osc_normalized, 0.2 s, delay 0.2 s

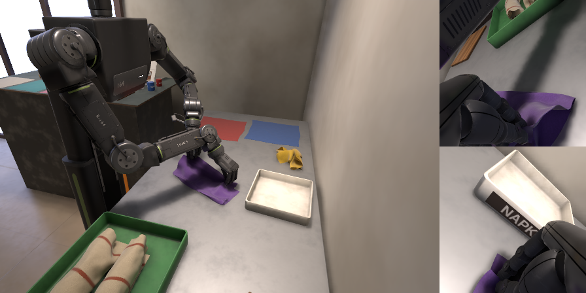R 468 38 820, 2 0 -100, 98 -20 2, 0, tips 13 28 104, 18 37 104, 6 38 105, -10 38 103, -23 40 92. L 289 81 872, 2 -5 -100, -34 94 -5, 0, tips 13 -34 106, 18 -45 106, 5 -43 107, -10 -38 103, -23 -40 92. Base. Camera 613 -721 1383, -21 85 -48, 97 26 3

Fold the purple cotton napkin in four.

[0.014, -0.062, 0.088, 0.000, -0.034, 0.033, 1.00, 0.000, 0.000, 0.000, 0.000, 0.000, 0.000, 0.000, 0.000, 0.000, 0.000, 0.000, 0.000, 0.000, 0.000, 0.000, 0.021, 0.003, 0.015, -0.010, -0.010, -0.017, 1.00, 0.000, 0.000, 0.000, 0.000, 0.000, 0.000, 0.000, 0.000, 0.000, 0.000, 0.000, 0.000, 0.000, 0.000, 0.000, 0.000, 0.000, 0.000]
